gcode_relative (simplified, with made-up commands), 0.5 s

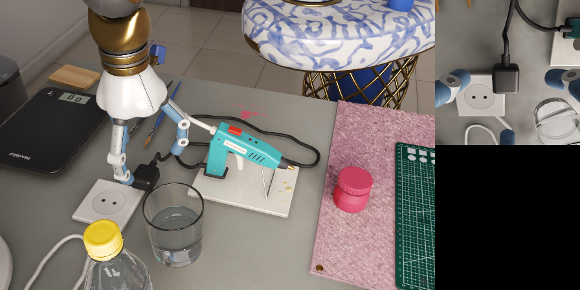R 558 270 87, 0 0 -100, -27 96 0, 83, tips 0 -49 147, 43 25 147, -43 25 147. Camera 669 730 514, -34 -66 -67, -89 46 -1

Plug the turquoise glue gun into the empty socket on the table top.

G91 G1 X1.1 Y-1.5 Z-39.6 A0.0 B0.0 C0.0 S42.2
M100 (thumb) 0.0 16.4 -2.4
M100 (index) -18.6 -11.1 -3.5
M100 (middle) 18.6 -11.1 -3.5
